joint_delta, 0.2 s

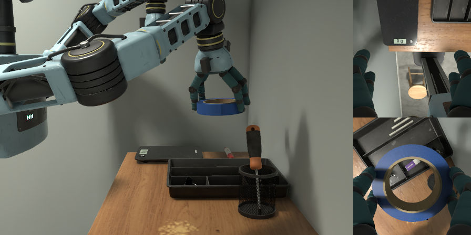R joints 97 18 -68 68 -92 97 -100, 578 -46 1132, 19 24 -95, 87 -50 4, 98, tips 19 -56 133, 19 58 132, -19 58 132, -19 -58 132. L joints 154 45 -123 93 -48 105 -50, 414 243 1229, 0 0 -100, 0 -100 0, 112, tips 19 66 131, 19 -66 131, -19 -66 131, -19 66 131. Torso joints 685. Camera 476 -940 1250, 0 99 -17, 100 0 -1

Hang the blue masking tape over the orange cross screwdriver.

R522444486315475475367485t500514502i500474503m500474503r500527503 L500501500500500500500500
